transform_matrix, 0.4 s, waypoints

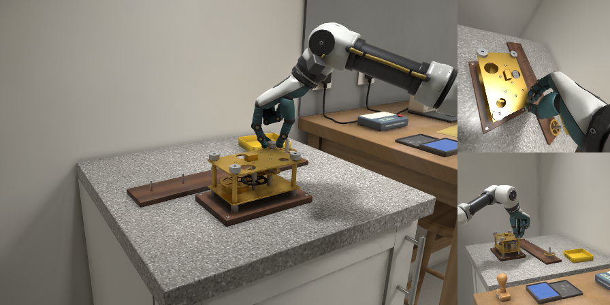R 502 -448 976, -1 -1 -100, 98 19 -1, 11, tips 15 34 124, 24 62 126, 6 59 125, -10 41 59, -21 40 53. Base. Camera 198 306 1227, 45 -83 -32, -88 -48 0
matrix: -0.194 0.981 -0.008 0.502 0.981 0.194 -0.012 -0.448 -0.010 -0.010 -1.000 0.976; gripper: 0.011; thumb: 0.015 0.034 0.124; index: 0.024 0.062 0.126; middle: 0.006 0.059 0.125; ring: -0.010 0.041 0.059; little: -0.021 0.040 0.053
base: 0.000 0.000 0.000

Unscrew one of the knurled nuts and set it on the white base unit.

matrix: -0.818 0.575 -0.007 0.503 0.575 0.818 -0.005 -0.447 0.003 -0.008 -1.000 0.976; gripper: 0.000; thumb: 0.015 0.044 0.121; index: 0.022 0.054 0.124; middle: 0.006 0.054 0.124; ring: -0.010 0.041 0.057; little: -0.021 0.041 0.051
